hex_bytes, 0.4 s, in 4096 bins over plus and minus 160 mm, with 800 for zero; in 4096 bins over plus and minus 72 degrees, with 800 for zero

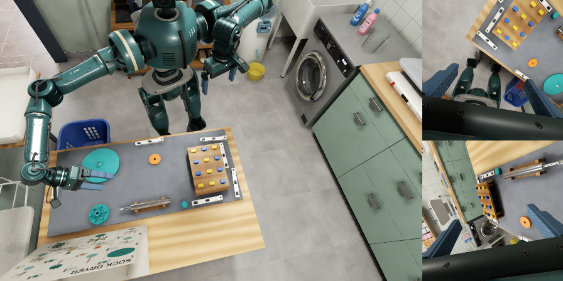R -328 810 264, 82 57 8, -56 82 -9, 110. L 71 607 575, 0 100 0, -81 0 -59, 110. Base. Camera 1070, 6 87 49, 100 -7 0

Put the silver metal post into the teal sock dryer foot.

8E89F8BCD7BB7E6BA3000800800800800800800000800800800
